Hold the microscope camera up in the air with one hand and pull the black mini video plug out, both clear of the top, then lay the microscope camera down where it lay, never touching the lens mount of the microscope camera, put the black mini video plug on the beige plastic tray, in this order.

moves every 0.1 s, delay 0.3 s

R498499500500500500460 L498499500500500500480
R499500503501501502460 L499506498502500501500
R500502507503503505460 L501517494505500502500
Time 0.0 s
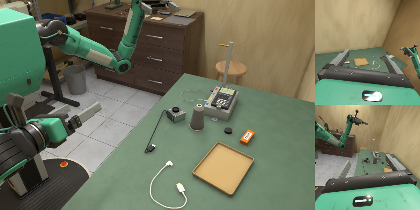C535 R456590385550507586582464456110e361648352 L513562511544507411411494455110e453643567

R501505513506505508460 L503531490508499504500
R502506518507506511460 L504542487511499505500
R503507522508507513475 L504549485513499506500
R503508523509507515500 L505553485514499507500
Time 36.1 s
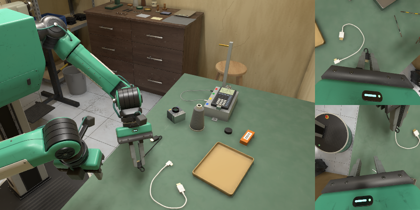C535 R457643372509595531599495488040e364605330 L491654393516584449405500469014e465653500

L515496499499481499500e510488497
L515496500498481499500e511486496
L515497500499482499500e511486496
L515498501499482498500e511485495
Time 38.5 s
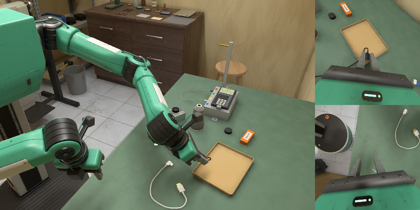C535 R457643372509595531599495488040e364605330 L547655399565575513519500402014e483610481

L501516501
L499506500
L498500500
hold
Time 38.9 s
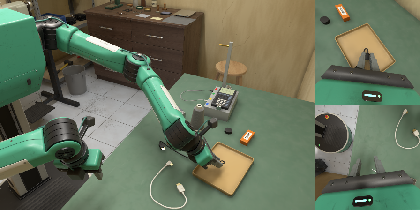C535 R457643372509595531599495488040e364605330 L559665404567573513519500402014e483609480

hold
hold
L499501501
L499504500
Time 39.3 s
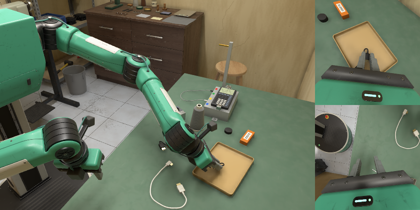C535 R457643372509595531599495488040e364605330 L559667404567573513519500402014e483610480

L499505500
L499505501
L499504501
L499504501
L499504501
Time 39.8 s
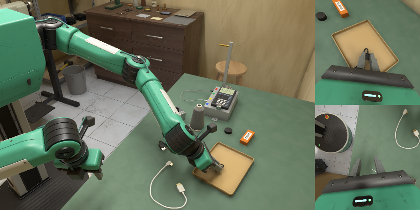C535 R457643372509595531599495488040e364605330 L559669403567573513519500402014e483611480

L499499501
L499498501
hold
hold
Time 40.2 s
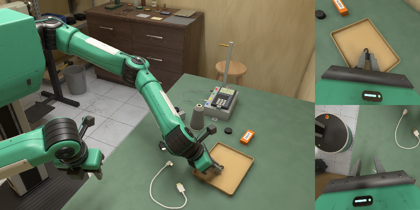C535 R457643372509595531599495488040e364605330 L559670404567573513519500402014e482612479

hold
hold
L499498501
hold
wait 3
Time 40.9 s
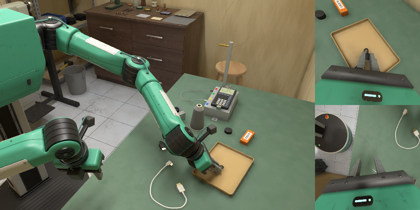C535 R457643372509595531599495488040e364605330 L559670404567573513519500402014e482612480

hold
L498497500
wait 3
L499499501500500500526
hold
hold
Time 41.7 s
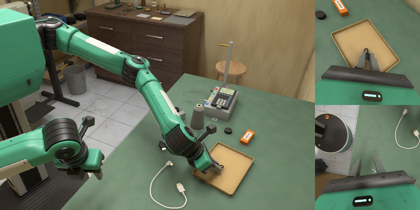C535 R457643372509595531599495488040e364605330 L559670403567573513519500402014e482611480

hold
L498497501
L495489500
L491478499
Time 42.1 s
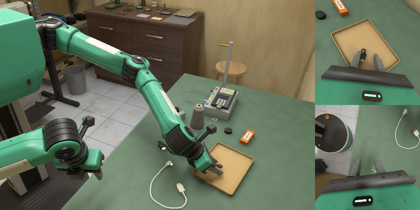C535 R457643372509595531599495488040e364605330 L559670404567573513519500402040e482611480

L485466498
L480458498
L478456497
L478460496
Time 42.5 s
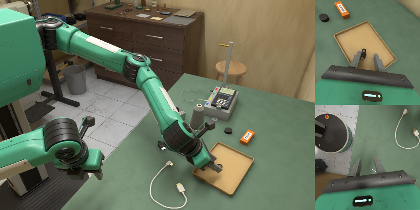C535 R457643372509595531599495488040e364605330 L556664403567573513519500402040e483610481

L482467497
L486476498
L492487499
hold
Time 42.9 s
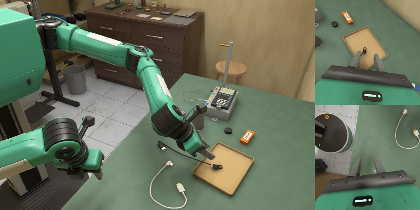C535 R457643372509595531599495488040e364605330 L548647402567573512518500402040e486603485

hold
hold
hold
hold
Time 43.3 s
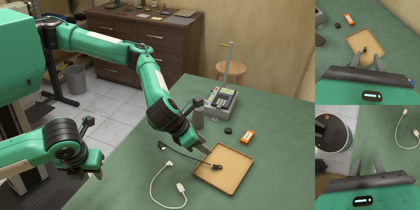C535 R457643372509595531599495488040e364605330 L545643401567573513519500402040e487600485

hold
hold
hold
hold
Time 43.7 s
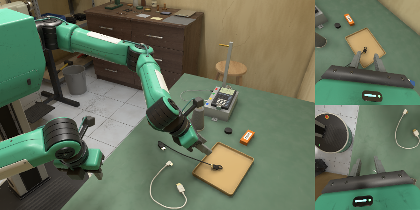C535 R457643372509595531599495488040e364605330 L545642401567573513519500402040e487600485

hold
hold
hold
hold
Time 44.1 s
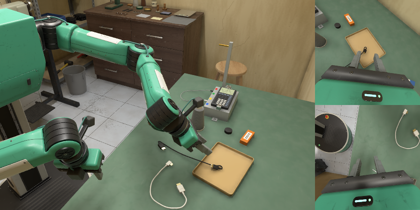C535 R457643372509595531599495488040e364605330 L545643401567573513519500402040e487600485

done
